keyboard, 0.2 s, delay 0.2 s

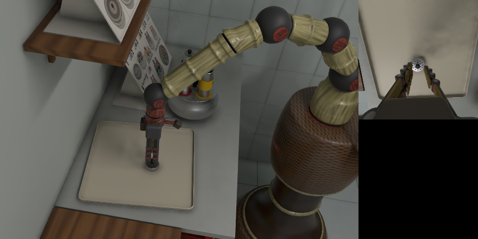R 4 1091 949, 0 100 0, 4 0 100, 34. Camera 1168, 6 69 72, 100 -9 0

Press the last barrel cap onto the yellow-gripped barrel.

-
